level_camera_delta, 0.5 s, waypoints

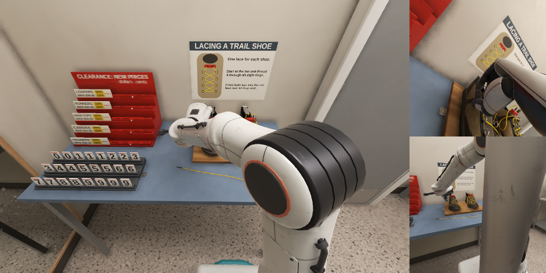R -22 475 699, 22 80 56, 10 -59 80, 0, tips 24 57 154, 27 74 157, 10 61 94, -14 58 83, -30 58 75. Base. Camera 587, 0 63 78, 100 0 0

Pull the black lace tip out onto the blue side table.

R498500499500500500500t501503499i501497498m500501499r499502499l500500500
